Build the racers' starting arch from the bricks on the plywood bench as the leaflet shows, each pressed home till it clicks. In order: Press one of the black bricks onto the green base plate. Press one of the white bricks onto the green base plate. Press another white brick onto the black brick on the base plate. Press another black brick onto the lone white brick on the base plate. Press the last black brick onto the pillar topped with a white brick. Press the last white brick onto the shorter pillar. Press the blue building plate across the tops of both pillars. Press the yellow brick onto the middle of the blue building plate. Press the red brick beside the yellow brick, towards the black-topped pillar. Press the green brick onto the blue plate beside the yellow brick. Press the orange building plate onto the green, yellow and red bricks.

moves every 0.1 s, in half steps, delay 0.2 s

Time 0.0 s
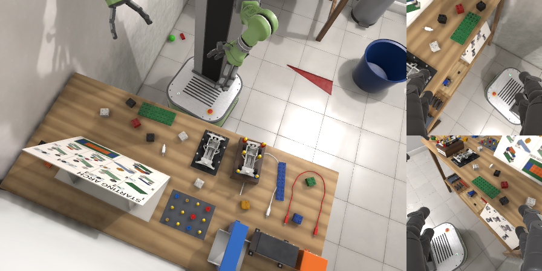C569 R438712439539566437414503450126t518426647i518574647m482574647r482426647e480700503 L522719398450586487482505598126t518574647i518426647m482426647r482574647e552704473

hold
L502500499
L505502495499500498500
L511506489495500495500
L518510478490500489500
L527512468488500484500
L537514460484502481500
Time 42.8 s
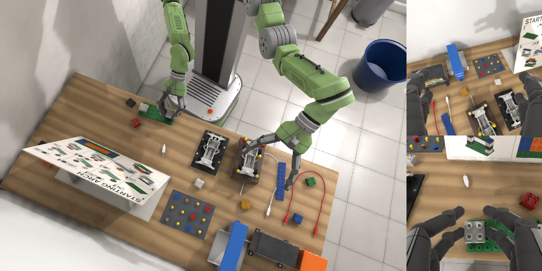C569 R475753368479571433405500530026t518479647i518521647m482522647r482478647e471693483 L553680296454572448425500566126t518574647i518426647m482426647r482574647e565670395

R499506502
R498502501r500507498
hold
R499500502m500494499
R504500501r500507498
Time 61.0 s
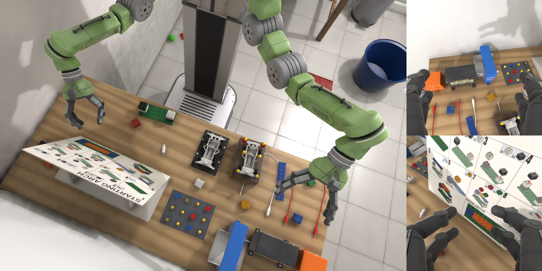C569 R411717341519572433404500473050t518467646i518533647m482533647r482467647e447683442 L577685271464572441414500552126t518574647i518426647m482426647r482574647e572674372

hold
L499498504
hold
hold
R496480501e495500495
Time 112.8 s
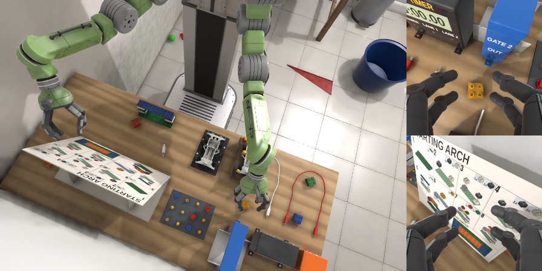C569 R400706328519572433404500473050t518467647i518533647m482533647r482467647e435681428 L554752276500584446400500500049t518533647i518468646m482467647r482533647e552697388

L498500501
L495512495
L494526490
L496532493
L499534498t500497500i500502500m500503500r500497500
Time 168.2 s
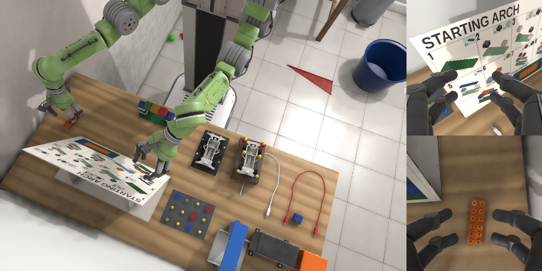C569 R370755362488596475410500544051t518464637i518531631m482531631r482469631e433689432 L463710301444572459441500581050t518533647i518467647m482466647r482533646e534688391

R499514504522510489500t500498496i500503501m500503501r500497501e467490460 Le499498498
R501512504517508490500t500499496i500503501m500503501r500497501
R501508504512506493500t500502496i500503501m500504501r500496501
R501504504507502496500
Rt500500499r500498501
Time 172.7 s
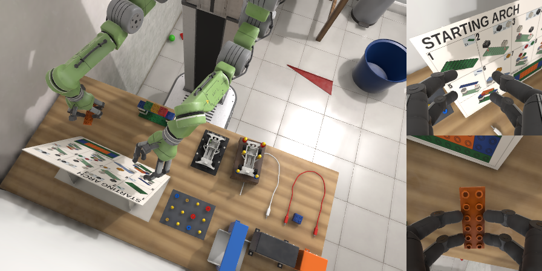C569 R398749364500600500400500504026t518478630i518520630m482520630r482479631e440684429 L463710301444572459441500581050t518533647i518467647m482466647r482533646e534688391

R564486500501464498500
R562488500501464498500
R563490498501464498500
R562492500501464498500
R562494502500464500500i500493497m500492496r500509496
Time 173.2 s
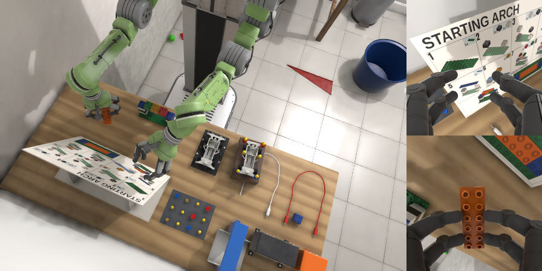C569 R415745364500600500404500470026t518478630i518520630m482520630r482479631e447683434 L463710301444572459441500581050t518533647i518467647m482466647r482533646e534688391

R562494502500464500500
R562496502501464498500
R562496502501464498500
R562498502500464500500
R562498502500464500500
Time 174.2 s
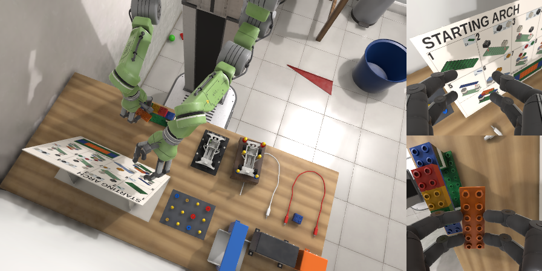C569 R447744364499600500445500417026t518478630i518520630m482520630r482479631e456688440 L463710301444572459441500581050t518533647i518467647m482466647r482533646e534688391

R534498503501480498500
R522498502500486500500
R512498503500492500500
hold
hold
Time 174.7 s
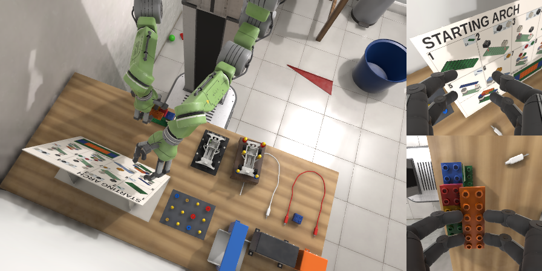C569 R457744364499600500462500407026t518478630i518520630m482520630r482479631e458688441 L463710301444572459441500581050t518533647i518467647m482466647r482533646e534688391

hold
hold
hold
R499500502
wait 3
R507502514
R511504528
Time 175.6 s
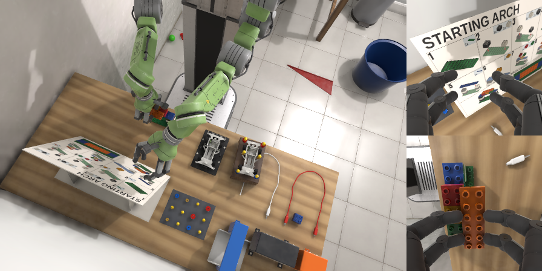C569 R457744364500600500462500407026t518478630i518520630m482520630r482479631e458688441 L463710301444572459441500581050t518533647i518467647m482466647r482533646e534688391

R514506535499500502500
R514506533
R509506521
R502506507
R500506500
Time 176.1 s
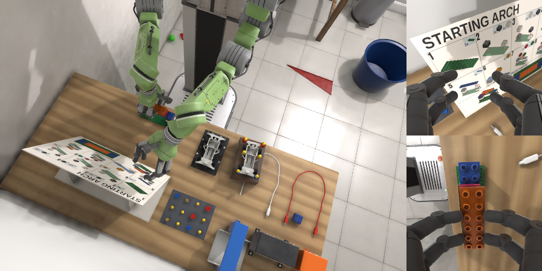C569 R460745371499600500462499407026t518478630i518520630m482520630r482479631e458689448 L463710301444572459441500581050t518533647i518467647m482466647r482533646e534688391

R500504500
R502502501
R502502501
R503502503
R502502507
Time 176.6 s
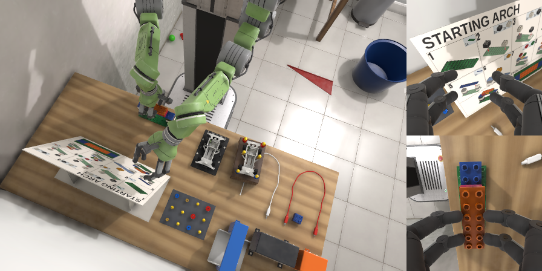C569 R460746371499600500462499407026t518478630i518520630m482520630r482479631e458690448 L463710301444572459441500581050t518533647i518467647m482466647r482533646e534688391

R498502506m500491496r500510496
R495502503t500503498i500494498m500493497r500508497
R498502501t500501499i500498499m500498499r500503499
R502502501t500499500i500501500m500501500r500499500
hold
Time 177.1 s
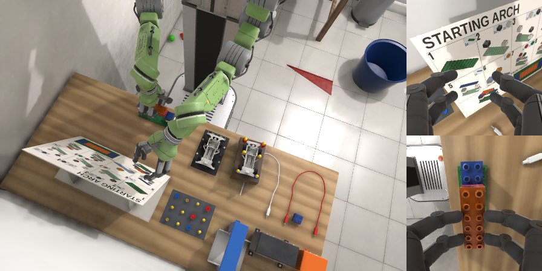C569 R459747371499600500463499407026t518478630i518520630m482520630r482479630e458690448 L463710301444572459441500581050t518533647i518467647m482466647r482533646e534688391

Rt500497500i500503500m500503500r500497500
R501502502t500497500i500503500m500503500r500497500
Rt500494500i500507500m500508500r500493500
Rr500495500
Rm500505500
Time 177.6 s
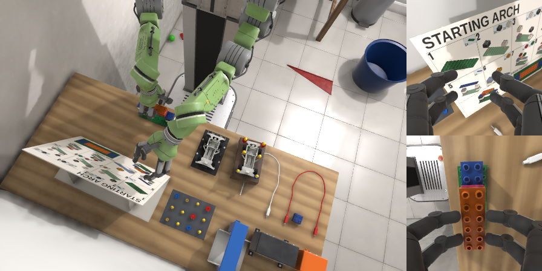C569 R460747371499600500462500407032t518475630i518523630m482523630r482476630e458690448 L463710301444572459441500581050t518533647i518467647m482466647r482533646e534688391

Rt500499501e503542490
R500496500t500507501i500497501m500497500r500503500
R500482500501500498500t500513500i500491500m500491500r500509500
R499470502501498498500t500513500i500488500m500488500r500512500
R501478502i500490500m500489500r500511500
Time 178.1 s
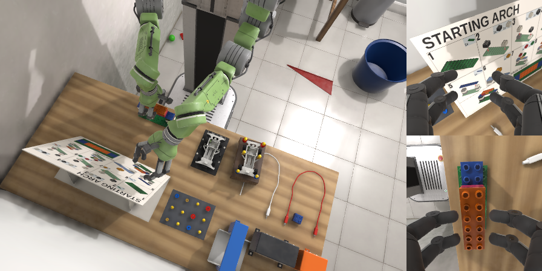C569 R460747371499600500462500407036t518475631i518526631m482527630r482473630e458690448 L463710301444572459441500581050t518533647i518467647m482466647r482533646e534688391

R504492501t500499498i500494497m500494497r500506497
R504500501t500494500i500499500m500499500r500501500
R504502501t500499501i500499501m500498501r500502501
R504502501t500503502
R504502499t500503500i500499500m500499500r500501500
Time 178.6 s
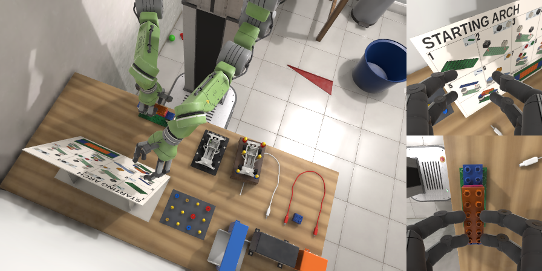C569 R460743371500600500463500407019t518481630i518515629m482516630r482484629e458689448 L463710301444572459441500581050t518533647i518467647m482466647r482533646e534688391

Rt500508496i500488494m500488494r500512494e501532496
R504502501t500502500i500499500m500499500r500501500
R504506501t500504499i500495498m500494498r500506498
R501512502t500498502i500505503m500505503r500495503
R501520502
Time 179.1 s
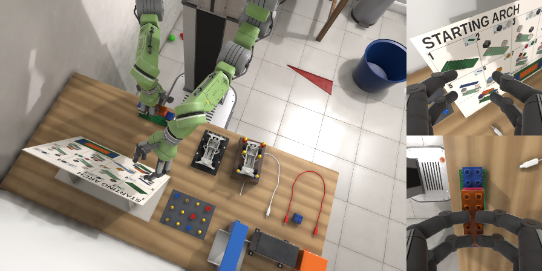C569 R461744371500600500463500407007t518487629i518510629m482510629r482490629e458692447 L463710301444572459441500581050t518533647i518467647m482466647r482533646e534688391

R499528502
R501540504t500498502i500504502m500504502r500495502
R501550504t500498503i500505503m500505503r500495503
R501546504502500499500m500506503r500494504
R501544504t500497506i500506505m500507505r500494506
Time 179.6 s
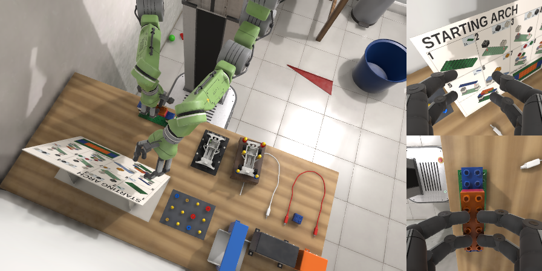C569 R461747371500600499464498407008t518487627i518511628m482511628r482489627e458693447 L463709302444572459441501581050t518533647i518467647m482466647r482533646e534688391

Rt500498504i500502503m500502503r500497504
Rt500501502i500498501m500498501r500500502
R501540504i500497501m500497501r500502502 L502502492
R501514504t500500503i500499502m500499502r500500503 L518502488
R501488504t500497504i500503503m500504503r500496504 L536502483502502501500
R501476504t500494504i500507503m500507504r500493504 L558500478
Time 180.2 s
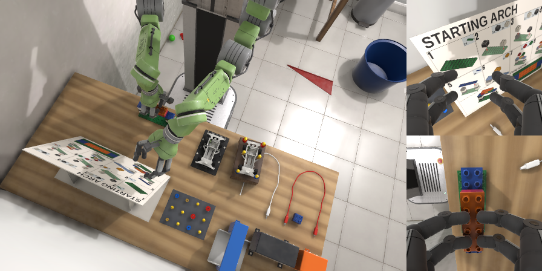C569 R461747370500600498464498407007t518488626i518511627m482510626r482489625e458694447 L463709302444572459441501581050t518533647i518467647m482466647r482533646e534688391

R501468502t500496502i500506502 L576496479500504500500
R504466499t500492501i500509502m500509502r500491502 L588494480
R509466488t500488501i500513501m500513501r500487501 L594496475498504499500
R520474462t500484503i500516502m500517502r500484502 L595500471500506500500
R528486435t500489501 L593502469
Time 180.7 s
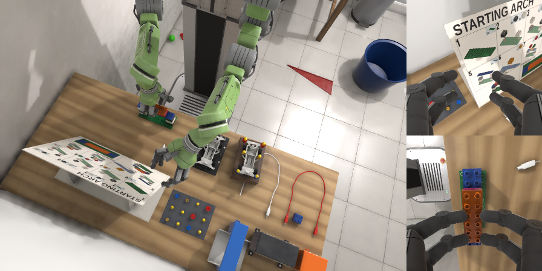C569 R461741370500600500464500407018t518483631i518517630m482516631r482483630e458690447 L480710296443572461443500582050t518533647i518467647m482466647r482533646e540688390

R521494414 L582504472500504500500
R505496410m500503500 L570502477
R467498429 L554502485501502498500
R432498453 L537500493
R419498476 L516500500
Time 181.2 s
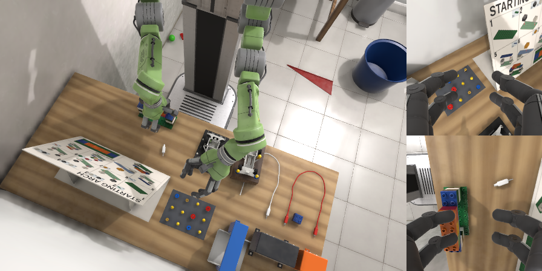C569 R466737352500600501463501407049t518467632i518532632m482533632r482468632e460686428 L503710288441572463447500585050t518533647i518467647m482466647r482533646e547687385

R425498493
R442500501
R460500502
R479500501
hold
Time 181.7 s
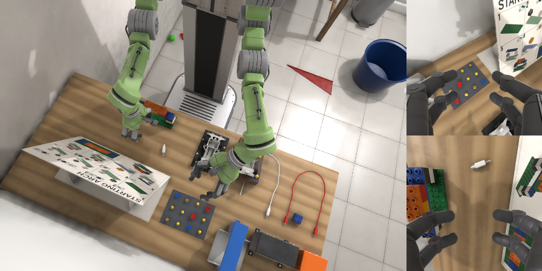C569 R448737345501600500463500407049t518467632i518532632m482533632r482468632e455686421 L508710287441572464447500585050t518533647i518467647m482466647r482533646e548686384

hold
hold
R499498504
hold
L499498504
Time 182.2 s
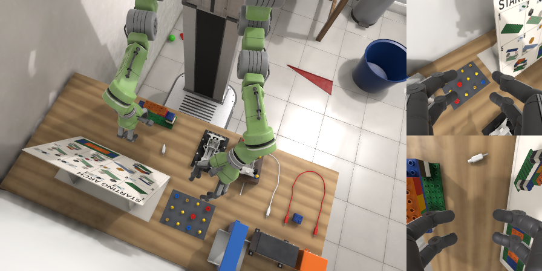C569 R446737345500600500463500407049t518467632i518532632m482533632r482468632e454686421 L508710286441572464447500585050t518533647i518467647m482466647r482533646e548686384

L497498503
hold
hold
hold
hold
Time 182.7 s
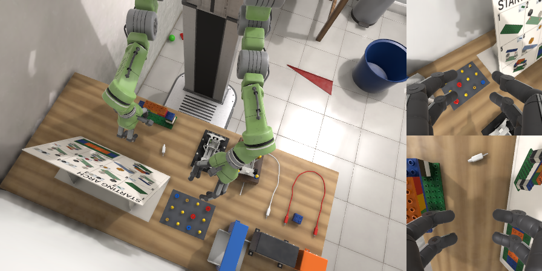C569 R446737345500600500463500407049t518467632i518532632m482533632r482468632e454686421 L507710287441572464447500585050t518533647i518467647m482466647r482533646e548686384

hold
hold
hold
hold
hold
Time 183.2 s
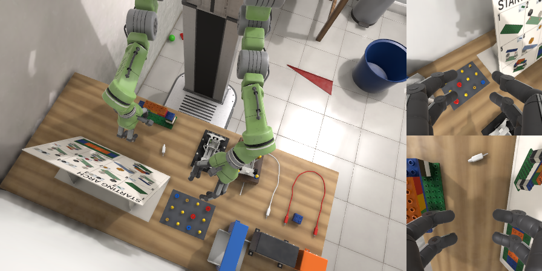C569 R446737345500600500463500407049t518467632i518532632m482533632r482468632e454686421 L507710287441572464447500585050t518533647i518467647m482466647r482533646e548686384

hold
hold
hold
hold
hold
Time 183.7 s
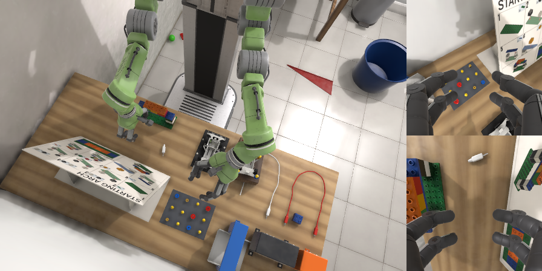C569 R446737345500600500463500407049t518467632i518532632m482533632r482468632e454686421 L507710287441572464447500585050t518533647i518467647m482466647r482533646e548686384

done
